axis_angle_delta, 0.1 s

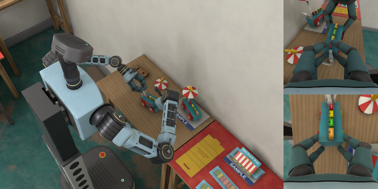R 447 -107 78, 1 44 -90, 100 -2 0, 49, tips 19 -31 130, 19 34 131, -19 27 131, -19 -25 130. L 444 25 105, 21 -85 -48, -97 -25 1, 0, tips 19 7 130, 19 -6 130, -19 -11 131, -19 11 131. Base. Camera -230 -840 1578, 35 46 -81, 78 -63 -2

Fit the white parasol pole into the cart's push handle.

right position: 0.0 0.0 0.0; gripper: 3.4; thumb: 0.0 3.1 -1.1; index: 0.0 -4.7 -2.2; middle: 0.0 -4.0 -2.2; ring: 0.0 3.9 -2.1
left position: 0.6 -0.7 -0.1; rotation: 0.72 0.67 -0.18 5.5; thumb: 0.0 -0.2 -0.1; index: 0.0 0.2 -0.1; middle: 0.0 0.5 -0.2; ring: 0.0 -0.5 -0.2
base: 0.0 0.0 0.0
